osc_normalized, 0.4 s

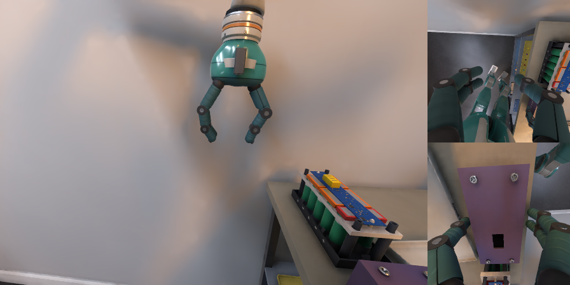R 317 -112 60, 0 -1 -100, -46 89 -1, 97, tips 0 -58 145, 12 57 147, -12 57 147. L 425 166 189, -1 6 -100, 46 -89 -6, 55, tips 0 36 146, 12 -35 146, -12 -35 146. Base. Head 33 20. Camera 186 51 267, 79 51 -34, 54 -84 0

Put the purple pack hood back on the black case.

[-0.002, -0.001, -0.041, 0.000, 0.000, 0.000, -0.53, 0.000, 0.019, 0.000, 0.000, -0.012, 0.000, 0.000, -0.012, 0.001, 0.000, 0.000, 0.000, 0.000, 0.000, 0.000, 0.12, 0.000, 0.000, 0.000, 0.000, 0.000, 0.000, 0.000, 0.000, 0.000, 0.000, 0.000, 0.000, 0.000, 0.000]
